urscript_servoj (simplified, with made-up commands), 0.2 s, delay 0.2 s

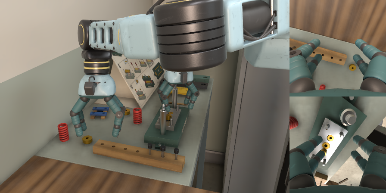R joints 71 9 -93 108 -110 91 69, 308 52 893, 1 -1 -100, -86 -51 0, 59, tips 19 -38 131, 19 38 131, -19 38 131, -19 -37 131. L joints 87 63 -97 106 -101 91 58, 447 329 935, -5 20 -98, 97 25 0, 69, tips 19 42 131, 19 -42 131, -19 -43 131, -19 43 131. Torso joints 725. Base. Camera 166 850 1273, 28 -87 -40, -95 -30 -1
right: servoj([1.2473, 0.1550, -1.6288, 1.8901, -1.9141, 1.5836, 1.2058])
right: rq_move(120)
right: set_thumb([0.019, -0.038, 0.131])
right: set_index([0.019, 0.038, 0.131])
right: set_middle([-0.019, 0.038, 0.131])
right: set_ring([-0.019, -0.037, 0.131])
left: servoj([1.5112, 1.1067, -1.6867, 1.8511, -1.7553, 1.5931, 1.0157])
left: rq_move(98)
left: set_thumb([0.019, 0.042, 0.131])
left: set_index([0.019, -0.042, 0.131])
left: set_middle([-0.019, -0.043, 0.131])
left: set_ring([-0.019, 0.043, 0.131])
set_torso([0.725])
set_base([0.000, 0.000, 0.0000])

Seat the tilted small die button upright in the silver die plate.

right: servoj([1.2799, -0.0721, -1.5919, 1.5987, -1.8034, 1.7639, 1.8609])
right: rq_move(119)
right: set_ring([-0.019, -0.039, 0.131])
left: servoj([1.5062, 1.1054, -1.6896, 1.8495, -1.7595, 1.5865, 1.0170])
left: rq_move(97)
left: set_index([0.019, -0.043, 0.131])
set_torso([0.728])
set_base([0.000, 0.000, -0.0001])
